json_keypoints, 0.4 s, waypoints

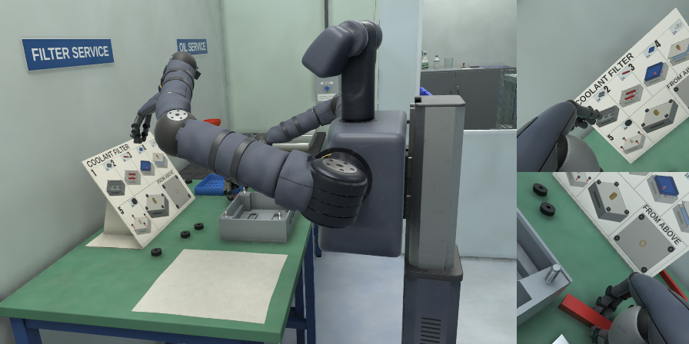R 520 -406 869, 0 0 -100, 90 44 0, 13, tips 15 32 124, 24 59 126, 7 60 125, -9 40 60, -21 40 55. L 605 -85 1163, 0 0 -100, -100 0 0, 96, tips 15 12 123, 21 -106 124, 4 -106 125, -13 -107 122, -28 -104 102. Base. Camera -55 943 1396, 33 -90 -28, -94 -32 -6
{"right": {"points": [520.3, -405.8, 988.8, 505.6, -412.8, 868.8, 535.2, -398.4, 868.8], "thumb": [15.2, 31.6, 124.1], "index": [24.0, 59.2, 126.1], "middle": [6.8, 59.9, 125.1], "ring": [-9.5, 39.8, 60.4], "little": [-21.0, 39.6, 54.5]}, "left": {"points": [605.1, -85.2, 1282.9, 547.0, -85.2, 1162.9, 663.0, -85.1, 1162.8], "thumb": [15.1, 12.0, 123.1], "index": [21.1, -105.7, 124.2], "middle": [4.0, -106.2, 125.3], "ring": [-12.5, -106.9, 121.5], "little": [-28.1, -104.4, 102.2]}, "base": [0.0, 0.0, 0.000]}

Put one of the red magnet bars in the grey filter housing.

{"right": {"points": [525.0, -404.1, 1008.8, 516.0, -408.5, 888.8, 534.3, -399.5, 888.8], "thumb": [16.3, 49.0, 118.3], "index": [22.8, 50.1, 122.8], "middle": [6.2, 52.8, 122.2], "ring": [-9.5, 40.3, 57.8], "little": [-21.1, 40.6, 52.1]}, "left": {"points": [604.8, -85.1, 1283.1, 546.8, -85.0, 1163.1, 662.8, -85.0, 1163.0]}}
